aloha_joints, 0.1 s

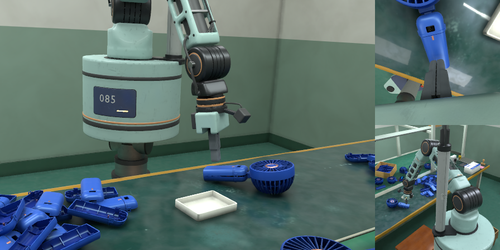R joints -28 59 15 96 -18 20 -28, 475 388 785, 2 15 -99, 99 -17 0, 0. Torso joints 184. Camera 1338 515 1077, -95 -22 -22, -24 97 5
[-0.483, 1.033, 0.261, 1.679, -0.322, 0.352, -0.495, 0.00, 0.184]

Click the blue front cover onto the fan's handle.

[-0.513, 1.051, 0.268, 1.608, -0.312, 0.403, -0.482, 0.50, 0.185]
